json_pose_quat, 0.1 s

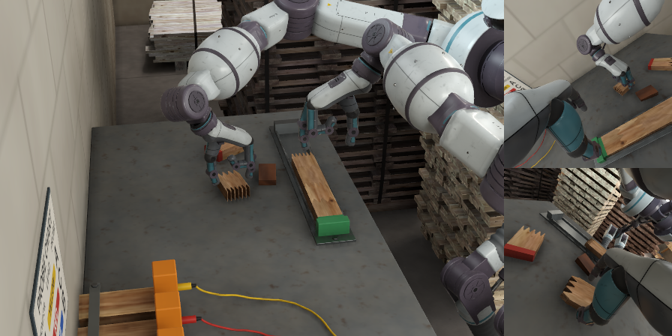R 744 -330 43, 0 -1 -100, -99 11 0, 43, tips 21 15 153, 21 102 155, 9 55 93. L 619 -99 209, 0 0 -100, -95 32 0, 53, tips 21 -8 153, 21 -107 155, 9 -54 93. Base. Camera 1465 1205 985, -40 -78 -48, -89 46 -2
{"right": {"position": [0.744, -0.330, 0.043], "rotation": [0.002, 0.666, -0.746, 0.003], "gripper": 0.043, "thumb": [0.021, 0.015, 0.153], "index": [0.021, 0.102, 0.155], "middle": [0.009, 0.055, 0.093]}, "left": {"position": [0.619, -0.099, 0.209], "rotation": [0.001, 0.585, -0.811, 0.000], "gripper": 0.053, "thumb": [0.021, -0.008, 0.153], "index": [0.021, -0.107, 0.155], "middle": [0.009, -0.054, 0.093]}, "base": [0.000, 0.000, 0.000]}

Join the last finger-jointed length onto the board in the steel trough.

{"right": {"position": [0.744, -0.330, 0.031]}, "left": {"thumb": [0.021, -0.007, 0.153]}}
